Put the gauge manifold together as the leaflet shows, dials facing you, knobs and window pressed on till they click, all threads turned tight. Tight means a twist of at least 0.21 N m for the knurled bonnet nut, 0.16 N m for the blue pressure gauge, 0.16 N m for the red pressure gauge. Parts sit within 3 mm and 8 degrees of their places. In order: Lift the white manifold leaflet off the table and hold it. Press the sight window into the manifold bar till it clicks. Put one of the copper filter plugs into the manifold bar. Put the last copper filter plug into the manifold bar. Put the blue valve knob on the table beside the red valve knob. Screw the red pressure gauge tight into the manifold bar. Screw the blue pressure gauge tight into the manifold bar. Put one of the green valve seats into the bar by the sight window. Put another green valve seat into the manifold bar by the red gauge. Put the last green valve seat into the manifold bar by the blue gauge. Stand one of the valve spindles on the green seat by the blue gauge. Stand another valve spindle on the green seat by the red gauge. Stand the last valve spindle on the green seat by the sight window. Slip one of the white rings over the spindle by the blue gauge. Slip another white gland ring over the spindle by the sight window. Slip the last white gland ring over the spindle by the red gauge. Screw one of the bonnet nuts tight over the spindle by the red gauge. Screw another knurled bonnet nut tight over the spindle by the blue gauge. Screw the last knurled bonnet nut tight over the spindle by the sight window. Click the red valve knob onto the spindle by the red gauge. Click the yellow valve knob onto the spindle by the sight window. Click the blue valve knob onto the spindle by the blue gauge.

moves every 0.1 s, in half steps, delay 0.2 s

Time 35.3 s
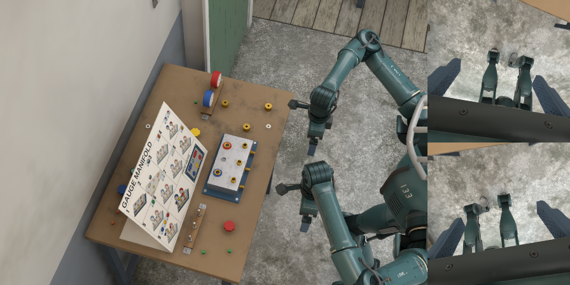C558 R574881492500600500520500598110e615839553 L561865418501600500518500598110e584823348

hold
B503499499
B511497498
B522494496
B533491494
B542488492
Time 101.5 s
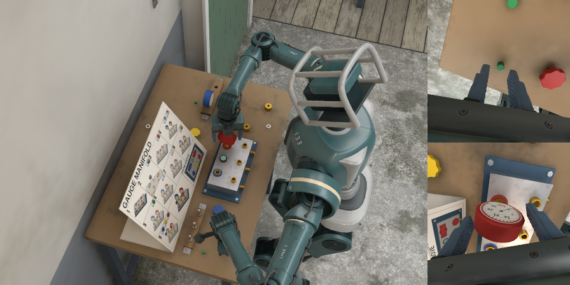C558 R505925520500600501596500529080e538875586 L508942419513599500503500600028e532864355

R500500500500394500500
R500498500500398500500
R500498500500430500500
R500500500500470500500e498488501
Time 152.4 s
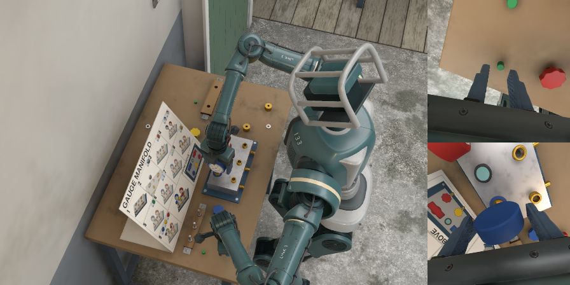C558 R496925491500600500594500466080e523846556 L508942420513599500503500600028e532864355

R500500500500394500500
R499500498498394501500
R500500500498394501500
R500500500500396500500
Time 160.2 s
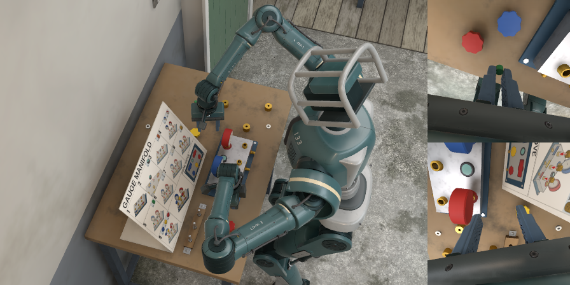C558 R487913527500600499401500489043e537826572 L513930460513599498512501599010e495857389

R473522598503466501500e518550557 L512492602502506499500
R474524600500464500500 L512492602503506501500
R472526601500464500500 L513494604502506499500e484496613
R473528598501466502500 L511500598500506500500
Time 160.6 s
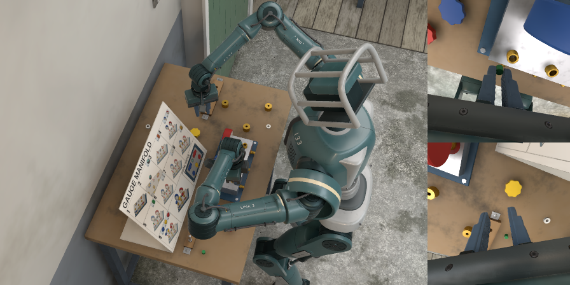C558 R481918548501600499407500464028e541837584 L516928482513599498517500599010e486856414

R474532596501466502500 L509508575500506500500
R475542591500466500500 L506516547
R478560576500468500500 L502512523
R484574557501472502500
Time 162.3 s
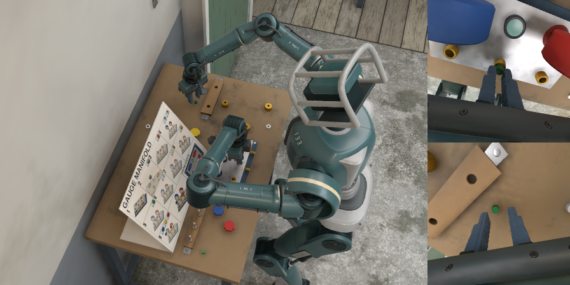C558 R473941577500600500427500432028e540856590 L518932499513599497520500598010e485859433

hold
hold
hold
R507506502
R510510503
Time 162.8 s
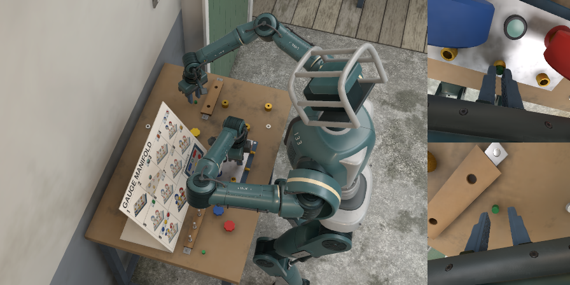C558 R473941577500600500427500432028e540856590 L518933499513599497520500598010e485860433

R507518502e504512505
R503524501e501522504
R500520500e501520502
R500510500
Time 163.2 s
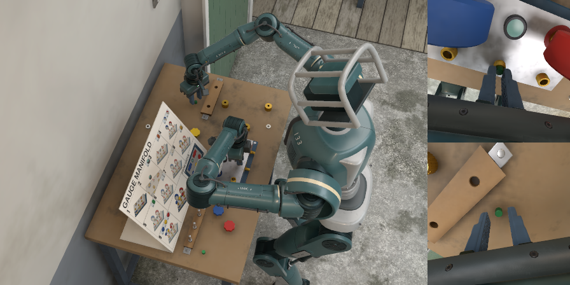C558 R475945578500600500427500432028e541858591 L518933499513599497520500598010e485860433

R500504500
hold
R500500500500500500472 L500500500500500500510
R500500500
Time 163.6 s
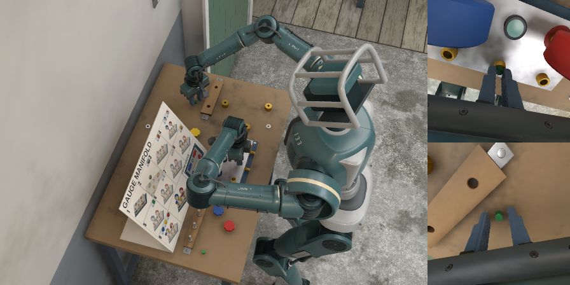C558 R475946578500600500427500432028e541859591 L518933499513599497520500598010e485860433

hold
hold
hold
hold
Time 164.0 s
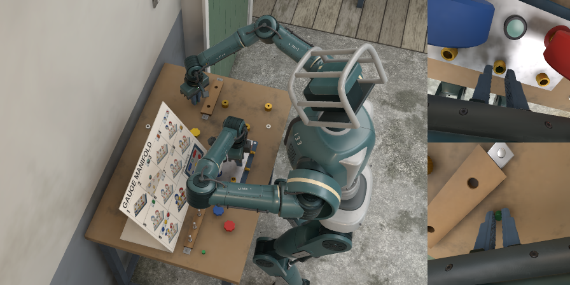C558 R475946578500600500427500432010e541859591 L518933499513599497520500598020e485860433

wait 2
R501478497500492500500 L495484487
R506454492500478500500 L487472469501500502500
R522436473500450500500 L475476439501500504500
R539434453502422499500 L465490413501500504508
R547440441500408500500 L459502400501500504500e514490387
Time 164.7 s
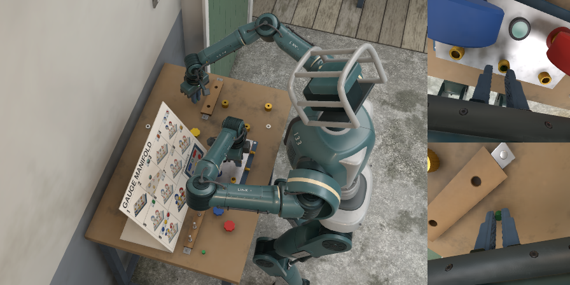C558 R476940576500600500435500424010e544855593 L516929494512599498520500598020e485857424

R552450435500404500500 L459508400499502504500e521492391
R554458435499404498500 L459510402499502504500e530500392
R553462433499402498500 L459512400499500504500e540504391
R553462433499402498500 L458512398499500504500e550504394
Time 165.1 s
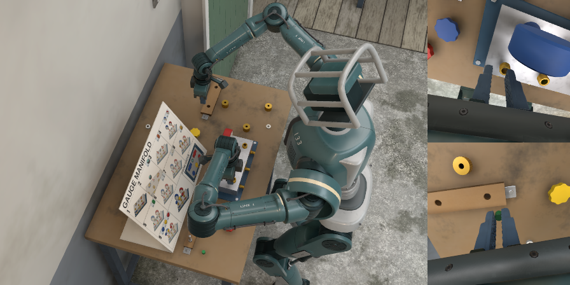C558 R487927562500600500507500400010e549847596 L506930471508600499521499598020e490856400

R555464432500404500500 L459510400499500504500e557506397
R555462432500402500500 L459510400499500504500e563508408
R553464433499402498500 L461512399499500504500
R553466433499404498500 L459512400499500504500
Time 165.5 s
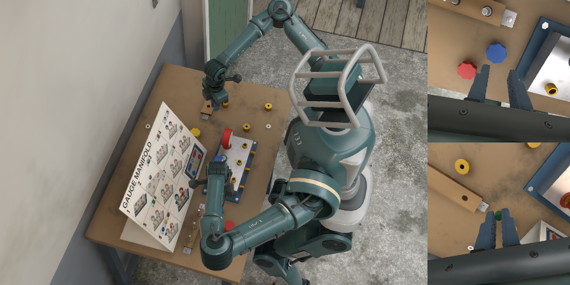C558 R497920549499600501565501424010e551843596 L499932452506600500521499598028e502857378

R553466433499404498500e494482489 L459512400499500504500
R555470432499402498500e487480481 L459518402499500504500
R555480432499402498500e479488478 L461524408499500504500
R553500433499404498500e473496478 L473532433
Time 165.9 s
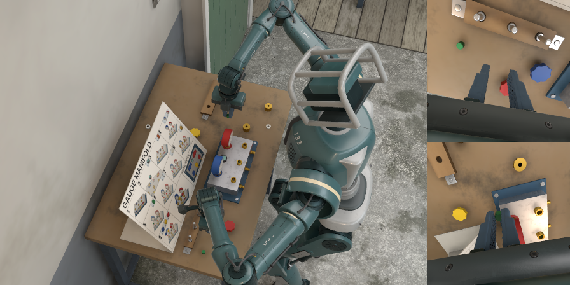C558 R509912534499600501599501486010e549839594 L490935431503600500521499598028e519861362

R550526438499408498500 L485536463
R535560456498424501500 L493524486
R519582474498444501500
R509578490497470499500
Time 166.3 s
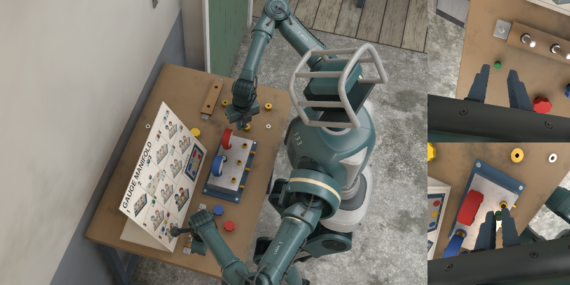C558 R520914521500600501585500553010e542842588 L486942418502600500521500598028e524863359

R501558497500490500500
R500532500 L500500500
hold
hold
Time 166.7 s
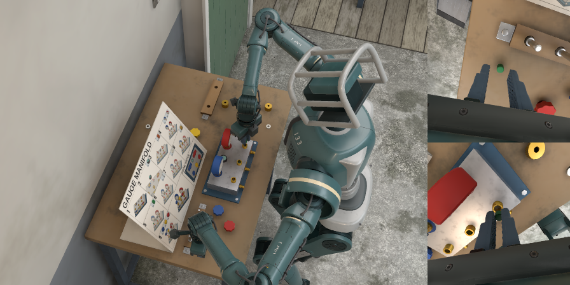C558 R521930519500600501573500569010e538849586 L485942418501600500521500598028e524863359

hold
R498502501
R496506499
R497512499
R500512500
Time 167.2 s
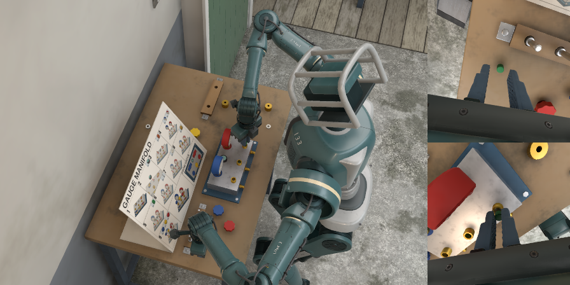C558 R521930519500600501573500568010e538850586 L485942418501600500521500598028e524863359

R500510500
R500508500
hold
hold
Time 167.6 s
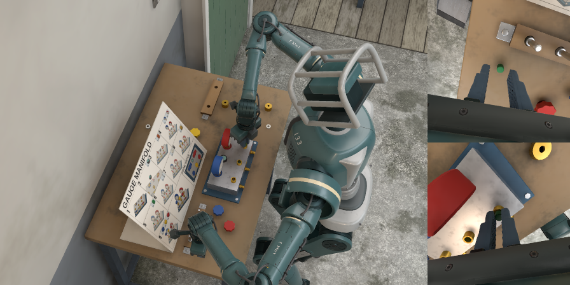C558 R521932519500600501573500568010e538851586 L485942418501600500521500598028e524863359

hold
L503504503
L506510506
L504518505
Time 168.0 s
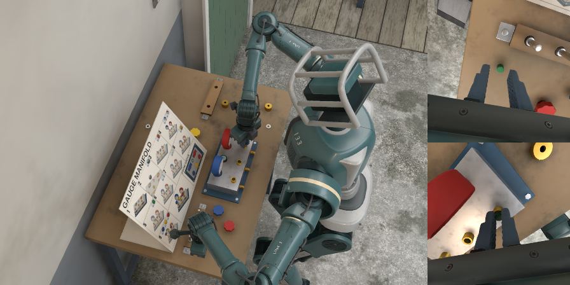C558 R521933519500600501573500568010e538851586 L486942418501600500521500598028e524863359

L501522502
L500518500
L500512500
hold
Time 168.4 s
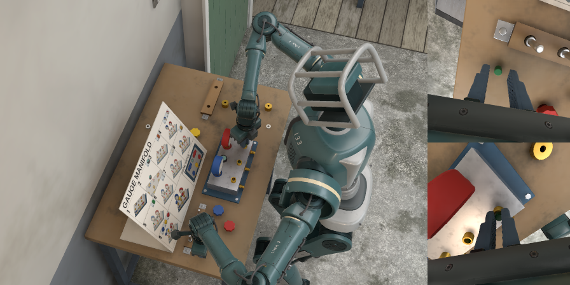C558 R521933519500600501573500568010e538851586 L486946419501600500521500598028e522864360

hold
R500500500498500501510 L500500500501500502472
hold
R500500500
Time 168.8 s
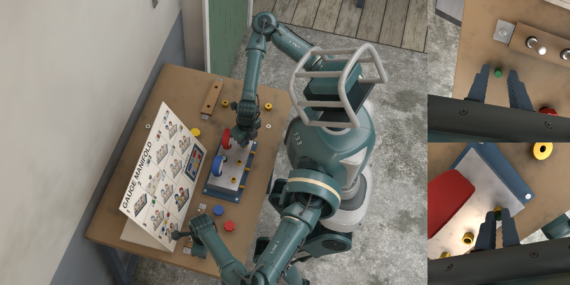C558 R521933519500600500573500568016e538851586 L486947419501600500521500598023e522864360

hold
hold
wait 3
R500476500e504478499 L508484516
R498448501 L515470537
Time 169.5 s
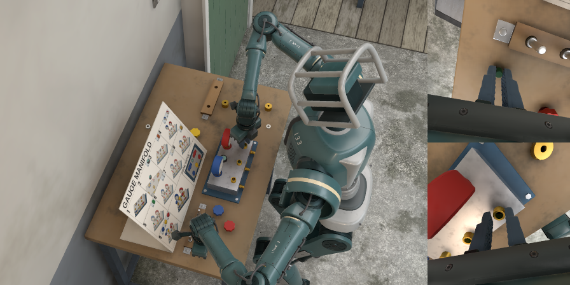C558 R521933519499600500573501568020e538851587 L486947419500600500521500598011e522864360

R493420505 L527464565
R484406510502500499514 L535468587
R463408521 L541470598e431482558
R444422532 L542472602e425482571
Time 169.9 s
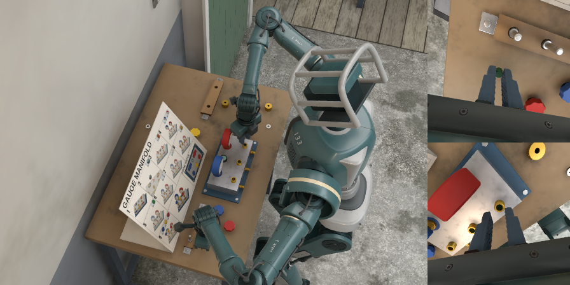C558 R520920519499600500573501568020e542842588 L490941429500600500521500598011e515862365

R427448545499498498500 L541474600e428482578
R414470551 L541474600e431486588
R408486553500498500500 L541474600e436484596
R406496554 L541476600e443486603
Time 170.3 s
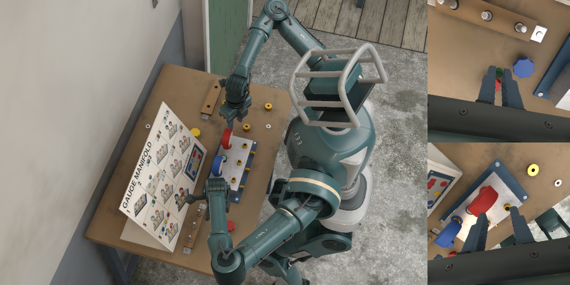C558 R507905527500600500572500569034e545840590 L499935450500600499521501598011e499858382

R406504554501498502500 L542476602e450488613
R410510552 L541482598e460492611
R429518540 L531496576e475500585
R454522525 L522508550e486506556
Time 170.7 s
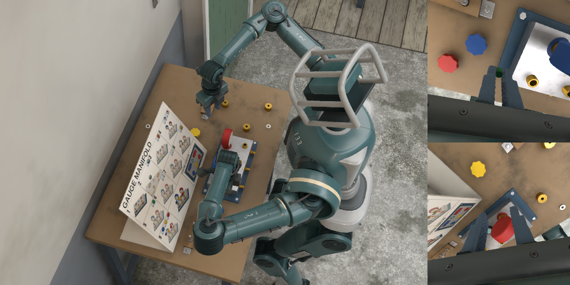C558 R487904538500600499572500570034e542843588 L508930472500600499521501598011e488855405

R478516510 L510508524
L503502508502500499500
hold
R500500500
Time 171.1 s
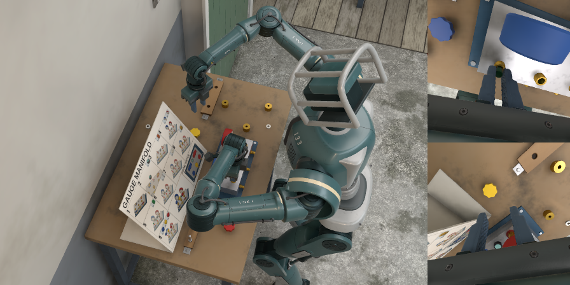C558 R479908543500600500572500570034e539845586 L511930481500600499521500598011e486856413

hold
hold
L500504500
L500508500
L500512500
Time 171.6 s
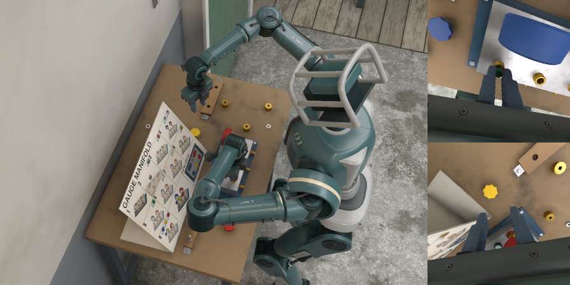C558 R479908543500600500572500570034e539845586 L511930481501600500521500598011e486856413

L500512500
L500510500
L500510500
hold
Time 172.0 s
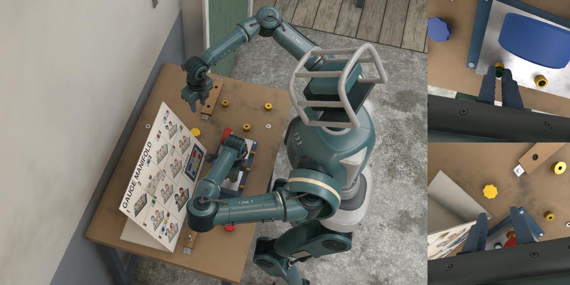C558 R479908543500600500572500570034e539845586 L511932481501600500521500598011e486858413

hold
hold
L500500500500500500510
hold
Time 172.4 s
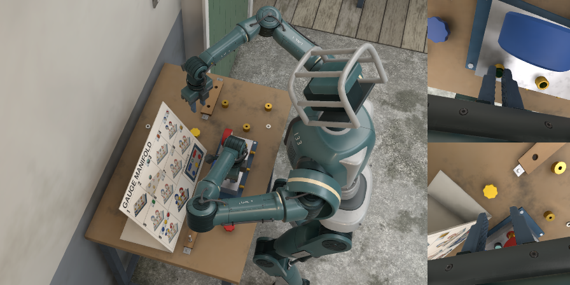C558 R479908543500600500572500570034e539845586 L511933481501600500521500598011e486858414

hold
hold
L495494493
L487482481
L471478459
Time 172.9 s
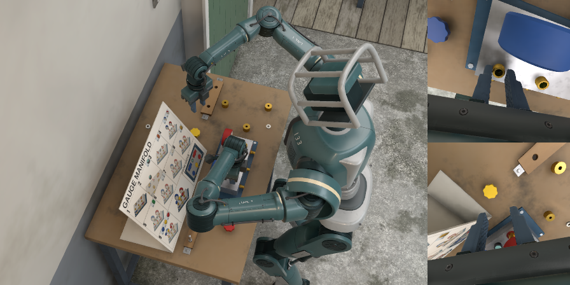C558 R479908543500600500572500570034e539845586 L511933481501600500521500598021e486858413

L452486434
L440496419500500500503
L438500414
L438500414e547496410
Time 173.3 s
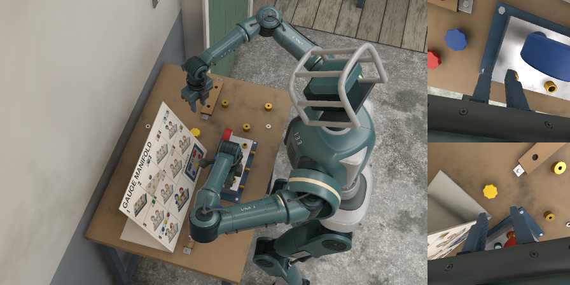C558 R479908543500600500572500570034e539845586 L504930471501600500521500598021e491856396

L439500415
L439500415
L438500414
L438502414
